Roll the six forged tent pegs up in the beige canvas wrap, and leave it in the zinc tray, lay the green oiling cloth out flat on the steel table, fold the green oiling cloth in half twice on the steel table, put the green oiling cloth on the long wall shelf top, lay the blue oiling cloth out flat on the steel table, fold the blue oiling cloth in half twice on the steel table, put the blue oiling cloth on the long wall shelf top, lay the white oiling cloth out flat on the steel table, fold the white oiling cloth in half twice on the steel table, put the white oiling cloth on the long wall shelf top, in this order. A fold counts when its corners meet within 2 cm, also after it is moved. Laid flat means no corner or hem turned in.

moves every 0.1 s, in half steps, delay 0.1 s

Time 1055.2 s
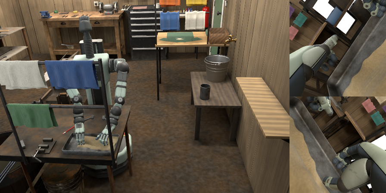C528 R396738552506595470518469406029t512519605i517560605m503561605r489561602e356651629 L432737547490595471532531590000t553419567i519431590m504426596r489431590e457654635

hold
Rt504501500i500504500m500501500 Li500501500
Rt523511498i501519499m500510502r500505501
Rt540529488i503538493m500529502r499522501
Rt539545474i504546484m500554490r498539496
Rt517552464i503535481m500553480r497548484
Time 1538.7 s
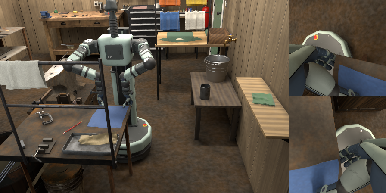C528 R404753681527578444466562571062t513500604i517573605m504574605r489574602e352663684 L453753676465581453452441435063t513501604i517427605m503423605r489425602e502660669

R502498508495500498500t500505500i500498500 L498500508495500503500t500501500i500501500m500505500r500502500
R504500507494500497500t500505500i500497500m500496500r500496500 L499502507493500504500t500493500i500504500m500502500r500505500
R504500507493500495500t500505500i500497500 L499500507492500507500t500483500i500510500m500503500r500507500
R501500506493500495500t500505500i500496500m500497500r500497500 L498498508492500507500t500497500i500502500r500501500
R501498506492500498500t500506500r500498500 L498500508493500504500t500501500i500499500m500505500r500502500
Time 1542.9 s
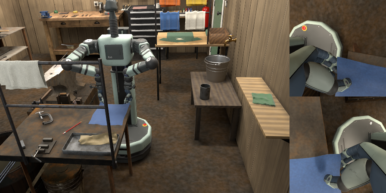C528 R405746684532566432471575559020t513523604i517555605m504556605r490554602e350661684 L452746680455566440461425447020t513476604i518445605m503444605r489446603e506659670

R498500505504500502500i500495500m500495500r500497500 L501500502502500496500t500497500i500505500m500504500r500503500
R498500505503500501500t500503500i500495500m500495500r500496500 L501500502502500496500t500497500i500505500m500504500r500504500
R498500504503500501500i500496500m500495500r500496500 L502500503t500496500i500504500m500505500r500504500
R498500504503500501500t499503501i500496500m500495500r500496500 L502500503502500499500i500504500m500505500r500504500
R499500503503500501500t499503501i500494500m500495500r500495500e495504503 L502502503502500499500t499496500i500505500m500505500r500506500
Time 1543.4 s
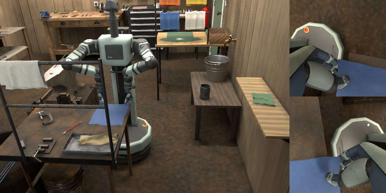C528 R405746685531568434470573561010t513527604i517549606m504549605r489549602e350661684 L452746681456568441459427445009t513472604i518452605m503450605r489451603e505659669

Rt500504500i500494500m500495500r500495500e498506504 L502502503502500499500t499496500i500505500m500505500r500506500
R499502503501500502500t500506500i500493499m500495500r500495500 L500500504502500499500t500496500i500502500m500505500r500506499
Rt500506500i500498500m500495500r500494500 Lt500496500i500499500m500505500r500506499
Rt500506500m500495500r500494500 Lt500496500m500505500
Rt500508499m500495499 L500500500t500495500m500505500
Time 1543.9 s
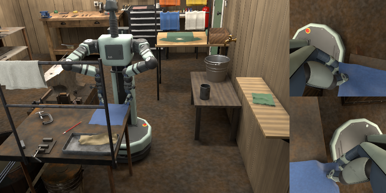C528 R405747685531569435470572562000t513532606i518544606m504542606r489540603e350661684 L453747681457569442459428444000t513467605i518454606m503458606r489461602e505659669

Rt500509499i500497499m500497499 Lt500494500
Rt501517494i499489496m500495497 Lt500493500m500504499
Rt503527488i498483493m501492495 Lt500490497i500505498m500505497
Rt502527489m501490495 Lt502480492i499513496m501509495
Rt501520493i498487495m500493497 Lt503470486i498519493m502511494
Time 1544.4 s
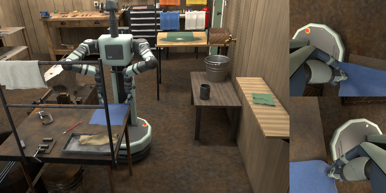C528 R405747685531569435470572562000t513534606i518543606m505541606r489538602e350661684 L453747681457569442459428444000t513465606i518454606m502459607r489462602e505659669

Rt500514496i498490497m498494498 Lt504468484i498519492m502511494
Rt500513496 Lt503472487i498517493
Rt502515495i501489496 Lt502479491i498513494m502508496
Lt501484494i499510496m500507497
Rt501513496i499490496 Lt500487495i499509497m499506497
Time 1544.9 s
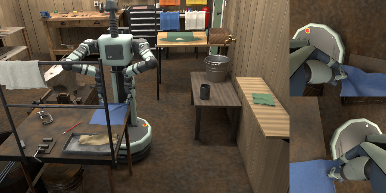C528 R405747685531569435470572562000t512533606i518543606m503540607r489538602e350661684 L453747681457569442459428444000t515463605i519455606m506459607r489462602e505659669

Lt499491497i499507498m498505497
hold
hold
R500494500 L500494500502500499500
R500488496503500501500 L500490496
R500480491505500502500t501515496 L499480489503500498500
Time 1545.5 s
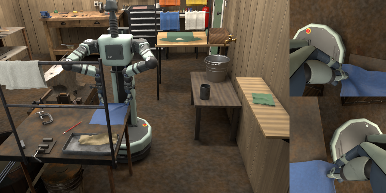C528 R405746685531570435470572563000t512533606i518542605m503540607r489538602e350660684 L453746681457570443458429444000t514464606i519456606m504460606r489462602e505658669

R498472485505500502500t501516495 L498472485504500495500t499488496i498507497m500505497
R500466479505500504500t501518494i498491496m501495497 L497466479504500495500t499487495i498508497
R500464475506498503500t502519494i498490496 L497462474505500497500t500486495i499509497
R499462470506498503500t502520494i499489496 L497462470505500497500t500485495i499510496m501506497
R496464468t502520493 L496464468504500495500t500484494i499511496e503472501
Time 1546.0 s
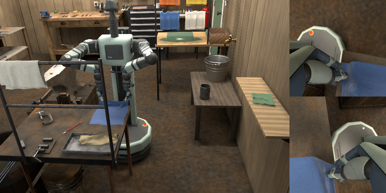C528 R404738679530574439468568566000t512533606i517542605m503540606r489538602e350653683 L452738675459574446456432441000t514464605i518455606m503460606r489462602e505650669

R496466465504500502500t502520493 L495466466504502495500
R495466464505498502500m501494497e491478505 L496466465505502497500t500484494
R495468464505498502500i495491496 L495468464505500497500
R495468464504500502500 L495468464505500497500
R495466464504500502500e507462501 L494468462502500496500
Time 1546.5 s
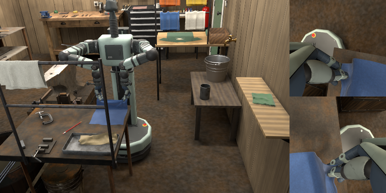C528 R403730670529577443466564569000t512535606i521541605m502540606r489538602e348646684 L451730665461577450453437438000t514464605i519455606m504460606r489462602e506643669

R495466464504500502500e512456500 L495468464502500496500
R494466462504500502500e512462500 L494466462503500498500
R495466459504500502500e512470500 L493464460503500498500e487466501
R495470459505500502500e516470500 L495468459502500496500e478462501
R493474460504500502500e521466500 L495474459502500496500e478470501
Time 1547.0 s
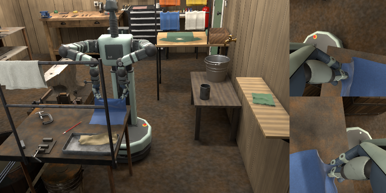C528 R401720658527580447464560572000t512535606i521541605m502540606r489538602e351634684 L449720654464580453451440436000t514464605i519455606m504460606r489462602e503633670

R493480460504500502500 L494482462503500498500
R494488462504500502500 L495488464505500497500
R494498462504500502500 L497498463
R495506464504500502500 L494506462502500496500
R495514464505500504500 L495516464504500495500
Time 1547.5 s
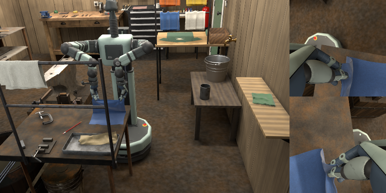C528 R400718647525583450463556574000t512535606i521541605m502540606r489538602e357631683 L448719643466583456449444434000t514464605i519456606m504460606r489462602e497631669

R495522464505500504500 L494522465505500497500
R495530464505500502500 L496528465505500497500
R496534465504500502500 L496534465502500496500
R495534471504500502500 L497536470502500496500
R496532477 L496532477
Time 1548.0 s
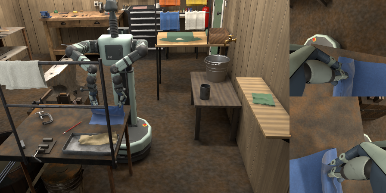C528 R399727637523586454461551577000t512535606i521541605m502540606r489538602e366637679 L446727633469586460448449432000t514464605i519456606m504460606r489462602e487637667

R497526483501500502500 L497524483502500499500
R498516492501500502500 L500516491
R501506497
hold
R499498503
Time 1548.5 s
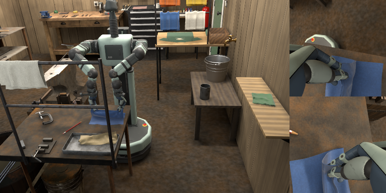C528 R398731634522586455461550577000t512535606i521541605m502540606r489538602e369640678 L446731630469586461447450431000t514464605i519456606m504460606r489462602e483640667

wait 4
R499496503
hold
hold
hold
R498496505 L502494503
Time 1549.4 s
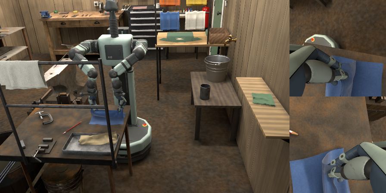C528 R398730634522586455461550577000t512535606i521541605m502540606r489538602e369640678 L446731630469586460447450431000t514464605i519456606m504460606r489462602e483640667

R500492509 L502488508
R501484513497500499500 L502480512498500501500
R503476517496500498500 L503472517
R503474521496500498500 L503468521497500502500
R501474527496500498500 L505466525495498503500
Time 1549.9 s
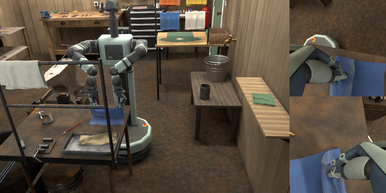C528 R399726637523585453461552576000t512535606i521541605m502540606r489538602e365636679 L446726633468586459448448432000t514464605i519456606m504460606r489462602e488636667

R503474530496500498500 L505470529495500503500
R503478530496500498500 L504474532497500502500
R503480533496500498500 L505478534497500502500
R503482537497500499500 L506482538
R504484539497500499500 L505486541498500504500
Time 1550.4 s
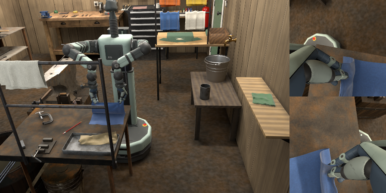C528 R399721644525583450463556574000t512535606i521541605m502540606r489538602e359633682 L447720640466583456449445434000t514464605i519456606m504460606r489462602e494632669

R504486539496500498500 L506490543498500504500
R504494539496500498500 L507496544497500502500
R503500537496500498500 L505504545497500502500
R504504535496500498500 L505516545497500502500
R503504530495500498500 L505522545497500502500
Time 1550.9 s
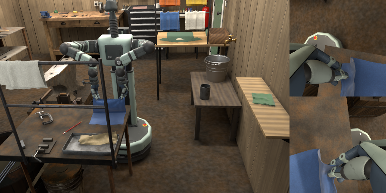C528 R401719655527581447464559572000t512535606i521541605m502540606r489538602e353631684 L449719653464581453451441436000t514464605i519456606m504460606r489462602e502631670

R503506526 L506522538496500505500
R501504518497500499500 L503516526
R499498498500500500500 L501506502500500500500e501512497
R496492481504500502500 L497498479504500495500
R496490468506500503500 L495494464506500494500
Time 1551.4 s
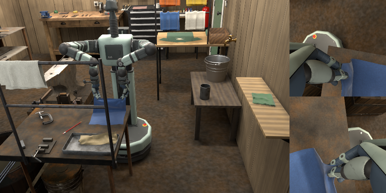C528 R401720656527580446463560571000t512535606i521541605m502540606r489538602e352631684 L449723656464580453451440436000t514464605i519456606m504460606r489462602e503634670

R494492462506500503500 L495494455505500497500
R494498462505500502500 L496500456505500497500
R495506464504500502500 L496506461505500497500
R495514464504500502500 L495510464502500496500
R495518464504500502500 L494514465502500496500
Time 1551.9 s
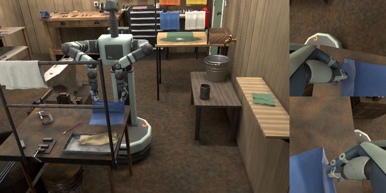C528 R400720647525583450462556574000t512535606i521541605m502540606r489538602e357631683 L448723645466583456449445434000t514464605i519456606m504460606r489462602e498634669

R495522466504500502500 L495516466503500498500
R494522469504500502500 L496516468503500498500
R496524472 L498520471502500496500
R498526476503500501500 L497522474502500496500
R498526480504500502500 L497520479
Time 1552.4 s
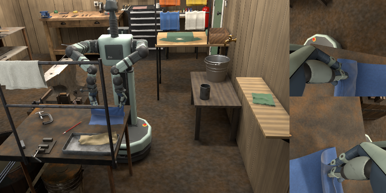C528 R398727637524586454461552576000t512535606i521541605m502540606r489538602e366637679 L446729635469586460448449432000t514464605i519456606m504460606r489462602e488638667

R497524483 L497518483502500499500
R499516489 L499514489
R498510497 L502510495502500499500
L500504500
R499500503
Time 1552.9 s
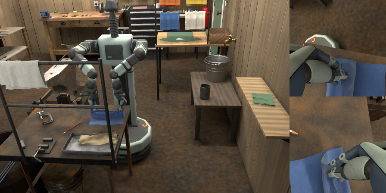C528 R398732634523586455461551577000t512535606i521541605m502540606r489538602e369640678 L446733632469587461447450431000t514464605i519456606m504460606r489462602e484641667

L501498502
hold
hold
R500500500501500502500 L500500500
R500502496 L500502500500498500500
R500506491 L500504496
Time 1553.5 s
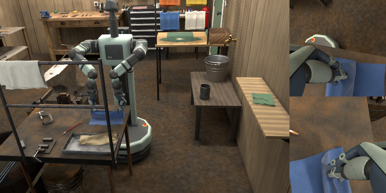C528 R398732634522587455460550577000t512535606i521541605m502540606r489538602e370640678 L446733632469587461447450431000t514464605i519456606m504460606r489462602e483641667

R499510489502496499500 L501508493500496500500
R498514485 L499512489501496497500
R499516482501496502500 L498516488501496497500
R496518481501496502500 L498518488500496500500
R499520482501496502500 L500518488500496500500
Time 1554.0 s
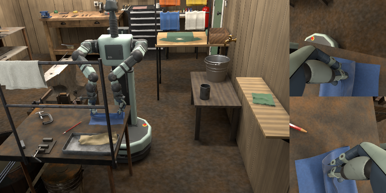C528 R398736629523587457458549577000t512535606i521541605m502540606r489538602e376645677 L445737628472587460449451429000t514464605i519456606m504460606r489462602e479645667

R500522484501496502500 L501520490502496499500
R499520487 L500520491
R499518489 L500516491502500499500
R499516494 L501514493
R501510497501500502500 L500510496
